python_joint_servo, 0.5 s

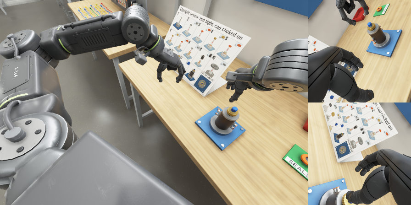R joints 130 24 -122 118 77 -52 83, 478 -15 211, 0 0 -100, 96 29 0, 40, tips 13 13 105, 20 65 106, 5 66 105, -8 34 56, -18 33 50. L joints 83 70 -71 126 94 -64 3, 434 184 202, 0 0 -100, -59 81 0, 47, tips 13 -10 105, 20 -69 105, 5 -71 105, -8 -33 56, -18 -33 50. Torso joints 717. Base. Camera 116 41 528, 50 32 -80, 54 -84 0
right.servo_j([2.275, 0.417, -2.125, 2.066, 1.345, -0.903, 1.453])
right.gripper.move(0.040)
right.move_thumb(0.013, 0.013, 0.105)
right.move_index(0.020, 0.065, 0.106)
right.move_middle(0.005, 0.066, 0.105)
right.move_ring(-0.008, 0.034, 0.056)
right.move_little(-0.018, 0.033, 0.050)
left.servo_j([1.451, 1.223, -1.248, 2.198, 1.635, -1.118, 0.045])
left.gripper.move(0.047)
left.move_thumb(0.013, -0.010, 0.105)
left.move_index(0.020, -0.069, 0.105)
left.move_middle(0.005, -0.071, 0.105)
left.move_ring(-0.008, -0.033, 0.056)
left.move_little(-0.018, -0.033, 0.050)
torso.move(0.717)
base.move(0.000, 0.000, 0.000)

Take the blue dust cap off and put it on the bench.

right.servo_j([2.231, 0.563, -2.209, 2.123, 1.245, -0.777, 1.286])
right.gripper.move(0.034)
right.move_thumb(0.012, 0.015, 0.104)
right.move_index(0.020, 0.064, 0.105)
right.move_middle(0.005, 0.064, 0.105)
right.move_little(-0.018, 0.032, 0.050)
left.servo_j([1.411, 1.086, -1.238, 2.036, 1.839, -1.178, -0.408])
left.gripper.move(0.046)
left.move_index(0.021, -0.069, 0.105)
left.move_middle(0.005, -0.069, 0.105)
left.move_ring(-0.008, -0.034, 0.056)
base.move(0.000, 0.000, 0.001)
